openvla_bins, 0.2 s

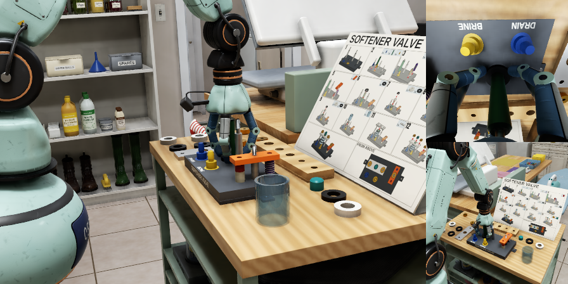R 38 23 1047, 5 96 28, 23 -28 93, 41, tips 0 -28 146, 25 15 146, -25 14 146. Base. Camera 340, -5 -96 -26

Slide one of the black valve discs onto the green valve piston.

127 117 125 128 128 128 97 128 124 128 131 129 128 126 129 128 128 128 128
